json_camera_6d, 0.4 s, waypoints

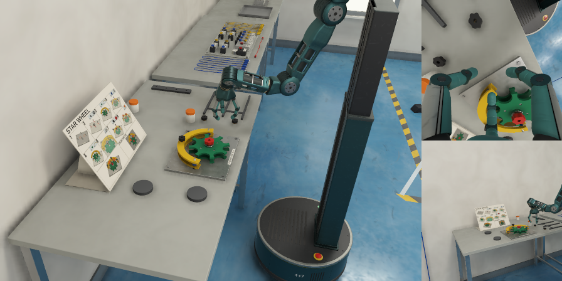R 64 -121 1877, -2 83 56, 19 55 -81, 60, tips 0 -38 152, 34 20 152, -33 19 152. Base. Camera 1053, 2 -83 -56
{"arm": {"position": [0.064, -0.121, 1.877], "rotation": [0.983, -0.091, 0.162, 0.185, 0.554, -0.812], "gripper": 0.060, "thumb": [0.000, -0.038, 0.152], "index": [0.034, 0.020, 0.152], "middle": [-0.033, 0.019, 0.152]}, "base": [0.000, 0.000, 0.000]}

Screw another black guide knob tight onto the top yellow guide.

{"arm": {"position": [0.118, -0.147, 1.973], "rotation": [0.964, -0.134, 0.230, 0.266, 0.547, -0.794], "gripper": 0.060, "thumb": [0.000, -0.038, 0.152], "index": [0.034, 0.020, 0.152], "middle": [-0.033, 0.019, 0.152]}, "base": [0.000, 0.000, 0.000]}
